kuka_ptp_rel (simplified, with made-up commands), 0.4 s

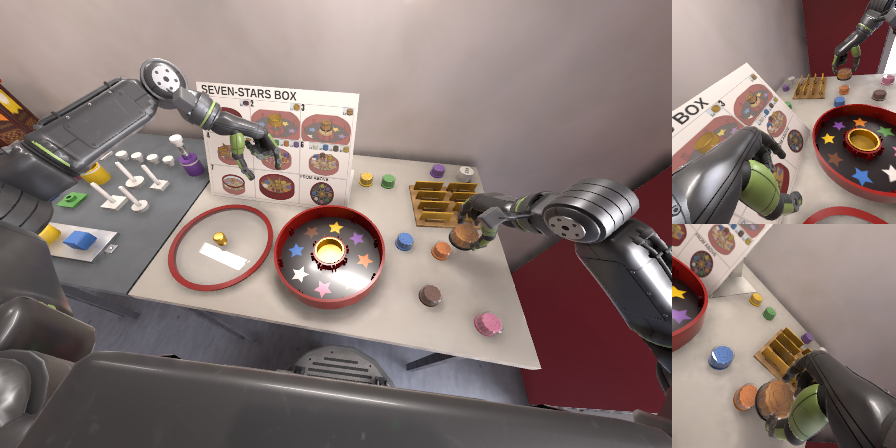R joints 26 56 -17 133 52 -90 34, 414 -255 92, 0 -1 -100, 98 20 0, 35, tips 15 12 124, 15 80 125, 6 44 67, -10 41 60, -21 40 55. L joints 83 57 -74 86 117 -71 -19, 495 224 159, -26 -22 -94, -63 78 -1, 33, tips 15 -14 124, 15 -80 125, 6 -43 74, -10 -40 66, -22 -39 60. Torso joints 366. Base. Camera 95 8 506, 59 7 -80, 11 -99 0

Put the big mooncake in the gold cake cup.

R: PTP_REL {A1 15.97, A2 -15.73, A3 -16.49, A4 1.19, A5 -7.62, A6 -13.42, A7 9.63}
R: GRIP(20.3)
L: PTP_REL {A1 0.12, A2 0.11, A3 0.04, A4 0.20, A5 0.01, A6 -0.06, A7 0.16}
L: GRIP(33.3)
SET_torso({t1 -0.9})
